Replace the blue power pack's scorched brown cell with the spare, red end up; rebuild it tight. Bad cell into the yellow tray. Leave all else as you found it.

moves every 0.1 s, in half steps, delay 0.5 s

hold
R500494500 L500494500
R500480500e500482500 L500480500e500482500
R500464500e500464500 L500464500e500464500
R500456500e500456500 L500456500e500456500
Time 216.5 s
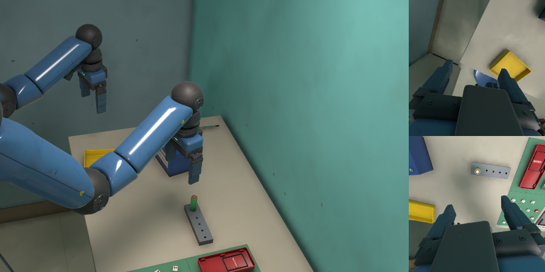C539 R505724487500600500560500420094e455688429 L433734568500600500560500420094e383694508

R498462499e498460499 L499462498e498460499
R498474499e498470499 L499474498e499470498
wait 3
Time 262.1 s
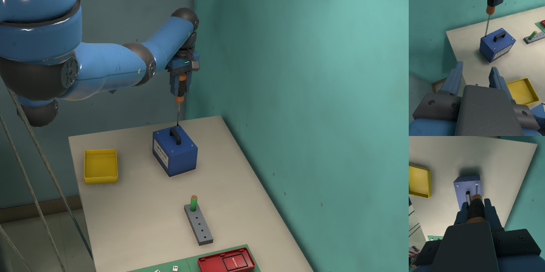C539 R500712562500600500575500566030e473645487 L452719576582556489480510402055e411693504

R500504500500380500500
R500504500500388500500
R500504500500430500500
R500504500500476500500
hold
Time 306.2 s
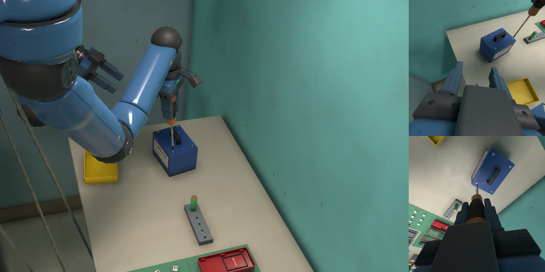C539 R495711531509600503546493589030e463679458 L452719577582556489480510402055e411693504

R498500501510618503500
R499500502512618503500
R500498500512618503500
R500500500509618505500
R500500500509616505500
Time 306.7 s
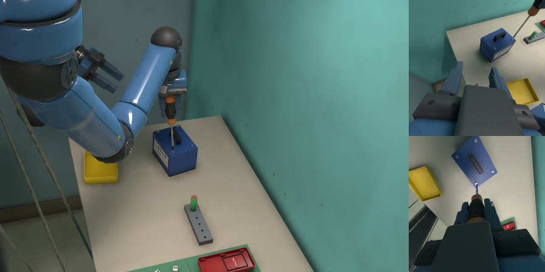C539 R495711531509600503599491509030e463678458 L452719577582556489480510402055e411693504

R502500501510618503500
R502502501510618503500
R500504500510618503500
R500504500510610503500
R500508500506568502500
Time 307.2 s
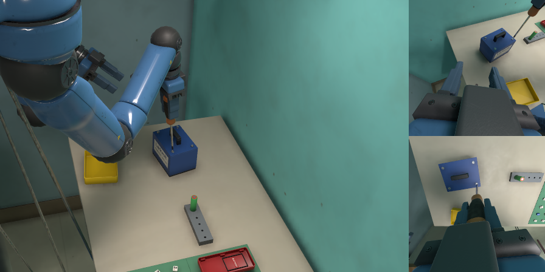C539 R494711531508600502541499409030e463678459 L452719577582556489480510402055e411693504

R500512500502516501500
R498508499497454497500
R498504499492406498500
R498502499490386497500
R499502498490382497500
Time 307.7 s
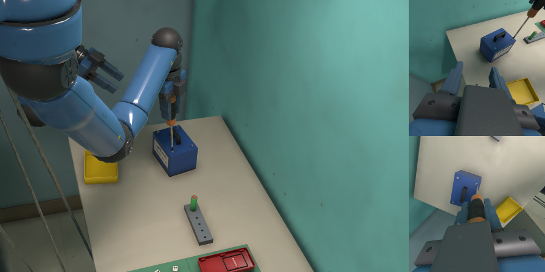C539 R495712531508600503438507422030e464678458 L452719577582556489480510402055e411693504

R499502498490382497500
R501502498488382497500
R500502500488382497500
R501502498488382497500
R501502498490382497500
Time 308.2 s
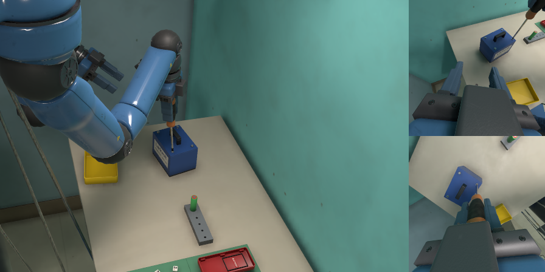C539 R495713531509600503481505402030e463679458 L452719576582556489480510402055e411693504

R501502498490382497500
R501502498490382497500
R501502498490382497500
R500502500488382497500
R500502500488382497500
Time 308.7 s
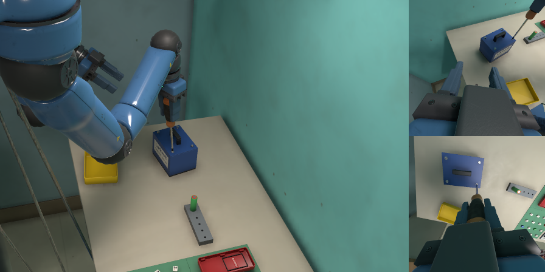C539 R494713531508600503580495440030e463679458 L452719577582556489480510402055e411693504

R500502500490382497500
R502502499490382497500
R502502501490382497500
R500502500490382497500
R500502500490382497500
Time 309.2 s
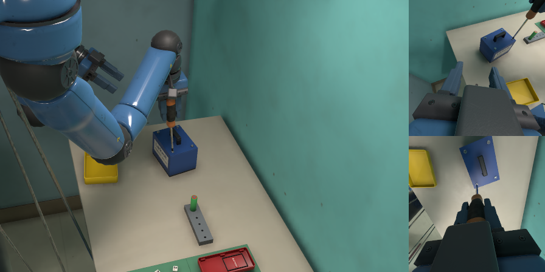C539 R495713531508600503588491546030e463679458 L452719576582556489480510402055e411693504

R500502500490382497500
R500502500490382497500
R500502500490390497500
R500502500494430498500
hold
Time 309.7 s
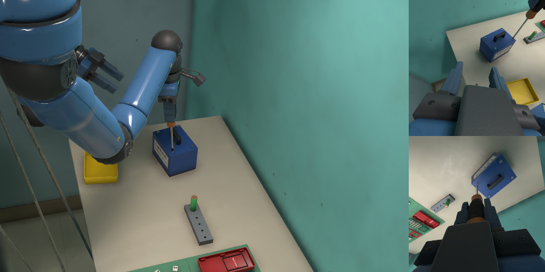C539 R495713531509600503497497600030e463679458 L452719576582556489480510402055e411693504

hold
hold
R500492500
R500482500499508502500
R500484500503550503500
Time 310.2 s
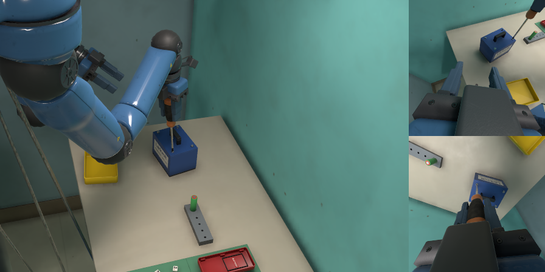C539 R495713531509600503418505557030e463679458 L452719577582556489480510402055e411693504

R500492500508594502500
R501498498510614503500
R499498498510618503500
R499500498510618503500
R498500499510618503500
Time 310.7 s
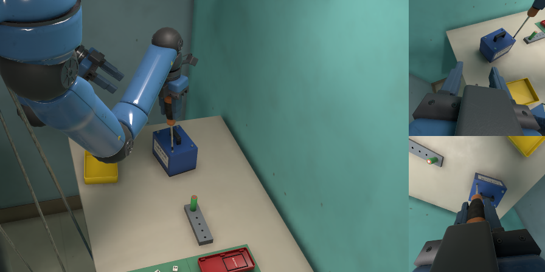C539 R495711531508600503420505559030e464678458 L452719577582556489480510402055e411693504

R498500499510618503500
R498498499510618503500
R498498499510618503500
R498498499510618503500
R500500500511618505500
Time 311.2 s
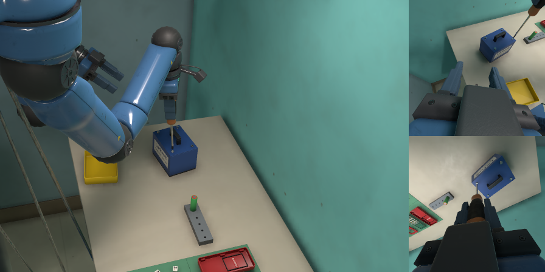C539 R495711531508600503514496599030e464678458 L452719577582556489480510402055e411693504

R500500500512618503500
R500500500510618503500
R498498501509618505500
R498498501509618505500
R499498502510616503500
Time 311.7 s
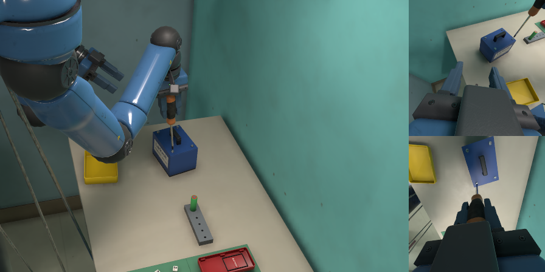C539 R495711531509600503595491530030e463678458 L452719577582556489480510402055e411693504

R499500502510618503500
R500500500510618503500
R502502501510618503500
R502502501512618503500
R502502501512618503500
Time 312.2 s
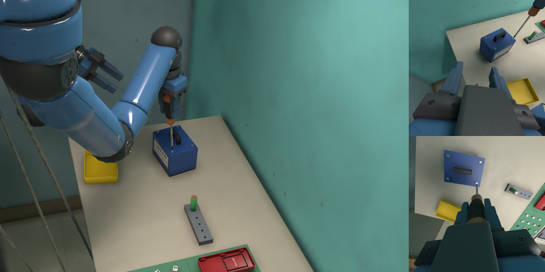C539 R494711531508600502576496436030e463678459 L452719577582556489480510402055e411693504

R500504500510610503500
R500510500506568502500
R500512500500516500500
R498508499496454499500
R498502499492406498500
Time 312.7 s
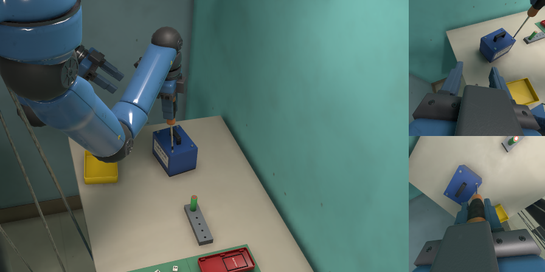C539 R495711531508600503476505403030e463678459 L452719577582556489480510402055e411693504

R499502498490386497500
R499502498490382497500
R499502498490382497500
R499502498488382497500
R499502498488380497500
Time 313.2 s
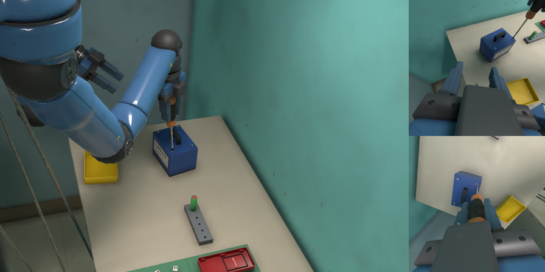C539 R495713531509600503450507413030e463679458 L452719577582556489480510402055e411693504

R501502498488382497500
R501502498488382497500
R501502498490382497500
R501502498490382497500
R501502498488382497500
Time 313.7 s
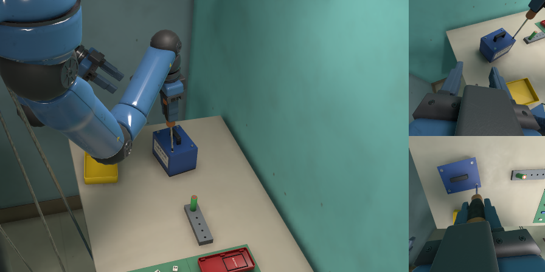C539 R494713531509600503556498417030e463679458 L452719577582556489480510402055e411693504

R500502500488382497500
R502502501488382497500
R502502499490382497500
R502502499490382497500
R500502500490382497500
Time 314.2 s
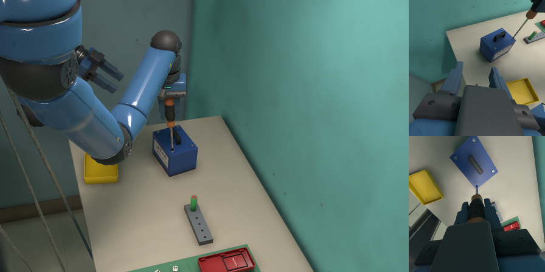C539 R495713531509600503599491514030e463679457 L452719576582556489480510402055e411693504

R500502500490382497500
R500502500490382497500
R500502500490382497500
R499502502490382497500
R499502502490390497500
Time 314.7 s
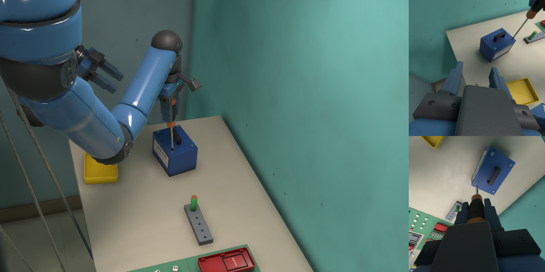C539 R495713531508600503530495595030e463679458 L452719577582556489480510402055e411693504

R500502500494432498500
R500502500498476499500
hold
hold
R500492500
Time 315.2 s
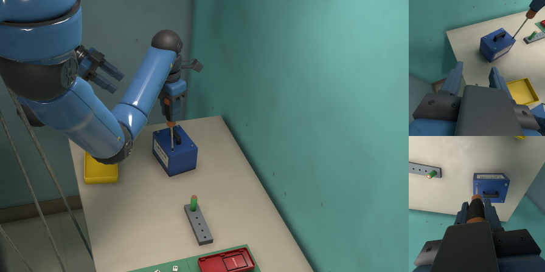C539 R495713531509600503428504569030e463679458 L452719577582556489480510402055e411693504

R500482500501510502500
R500484500503550503500
R501492498508594502500
R501498498510614503500
R499500498510618503500
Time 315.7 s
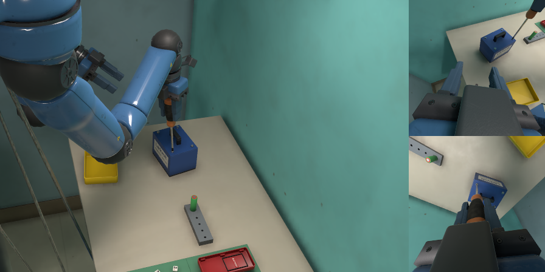C539 R495713531509600503415506553030e463679458 L452719577582556489480510402055e411693504

R499498498510618503500
R498498499510618503500
R498500499510618503500
R498500499509618505500
R498500499509618505500
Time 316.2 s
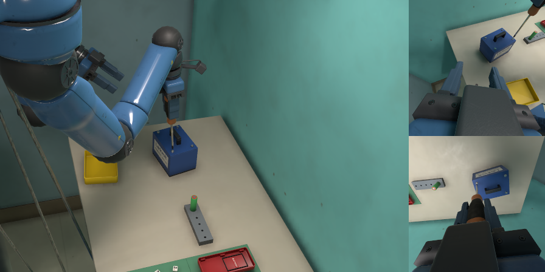C539 R495711531508600503470499595030e464678458 L452719577582556489480510402055e411693504

R498498499510616503500
R498498499510618503500
R500500500510618503500
R499500502510618503500
R499498502510618503500
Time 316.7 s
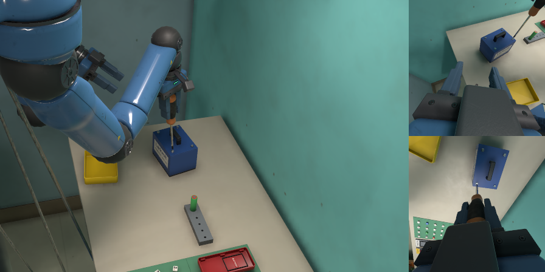C539 R495711531508600503572492568030e463678458 L452719577582556489480510402055e411693504

R499498502512618503500
R499498502512618503500
R500500500510618503500
R500500500509618505500
R500502500512618503500
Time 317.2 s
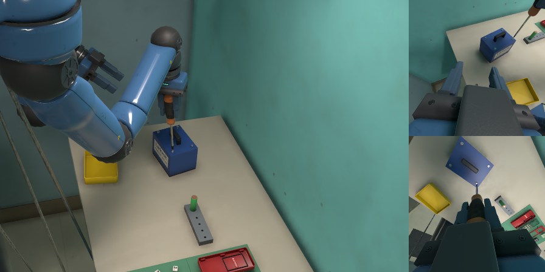C539 R494711531508600502593493465030e463678458 L452719577582556489480510402055e411693504

R500502500510618503500
R500504500510618503500
R502504501510608503500
R502508501506568502500
R500512500502516501500
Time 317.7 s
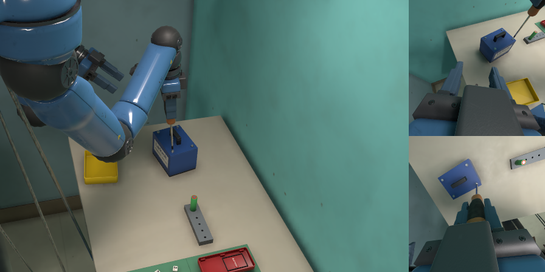C539 R495711531508600503509502400030e463678459 L452719577582556489480510402055e411693504

R498508499496454499500
R498502499492406498500
R498502499490386497500
R499502498490382497500
R499502498490382497500
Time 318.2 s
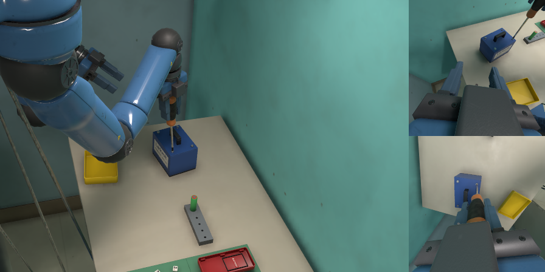C539 R495713531508600503431508428030e463678458 L452719577582556489480510402055e411693504

R499502498490382497500
R499502498488382497500
R501502498488382497500
R501502498490382497500
R501502498490382497500
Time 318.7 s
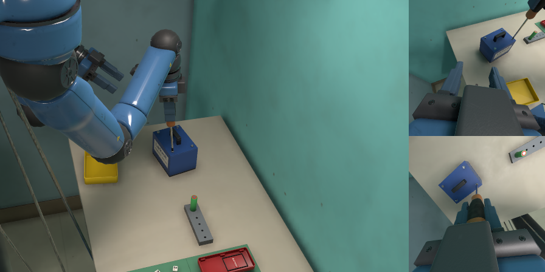C539 R494713531508600503515502401030e463679458 L452719577582556489480510402055e411693504

R501502498490382497500
R501502498488382497500
R500502500488382497500
R502502501490382497500
R502502499490382497500
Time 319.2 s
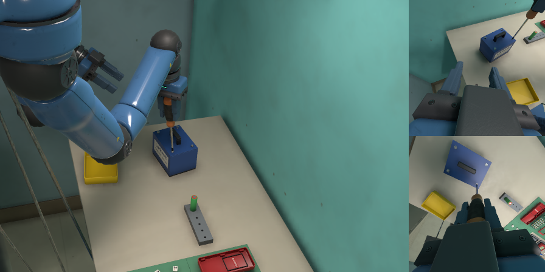C539 R494713531508600503595493470030e463679458 L452719577582556489480510402055e411693504

R500502500490382497500
R500502500490382497500
R502502501490382497500
R502502501490382497500
R499502502490382497500
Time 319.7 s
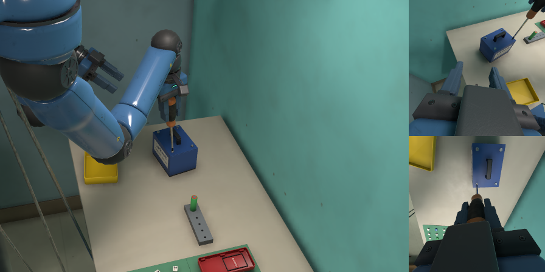C539 R495713531508600503568492573030e463679458 L452719577582556489480510402055e411693504

R499502502490382497500
R499502502490390497500
R500502500494432498500
R500502500498476499500
hold
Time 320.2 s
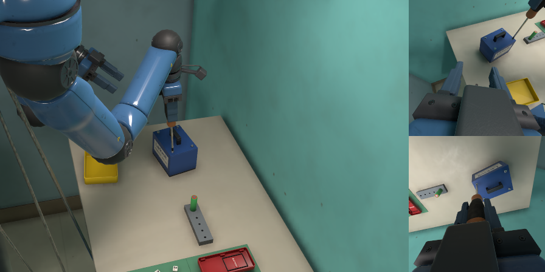C539 R495713531508600503464500593030e463679458 L452719577582556489480510402055e411693504

hold
R500492500
R501482498501510502500
R501484498504550501500
R500492500508594502500
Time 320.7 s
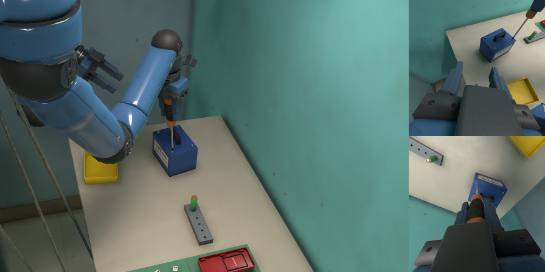C539 R495713531509600503416506553030e463679458 L452719577582556489480510402055e411693504

R498498499510614503500
R499498498510618503500
R499500498510618503500
R501500498510618503500
R498500499510618503500
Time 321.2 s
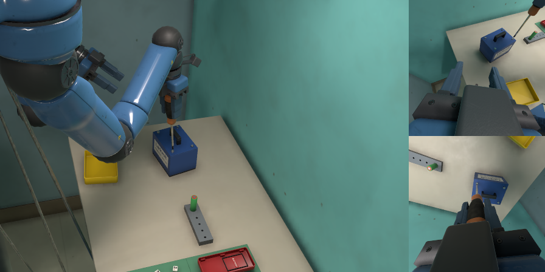C539 R495710531508600503432504573030e464678458 L452719577582556489480510402055e411693504

R498498499510618503500
R498498499512616503500
R498498499512616503500
R498500499509618505500
R498500499509618505500
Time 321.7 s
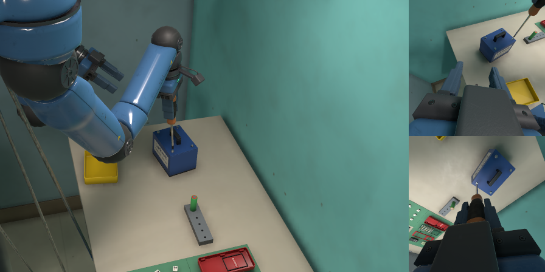C539 R495710531509600503536494593030e463678458 L452719577582556489480510402055e411693504

R499500502510618503500
R499498502510618503500
R499498502512618503500
R499498502512618503500
R500500500509618505500
